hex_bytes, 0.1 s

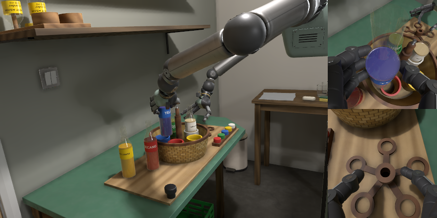R 161 475 1452, -39 68 -62, -84 1 54, 58, tips 0 -39 145, 23 103 129, 0 37 147, -23 102 130. L -26 289 1097, -12 58 80, 99 0 15, 48, tips 0 33 144, 23 -25 146, 0 -32 146, -23 -28 146. Camera 564, -2 26 96, 100 9 0

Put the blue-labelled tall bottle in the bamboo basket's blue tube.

8008008008008008008A480080080080080080080080080080080080085B7DF8FA7F27FF800BC7800800800800800800800800800800800800
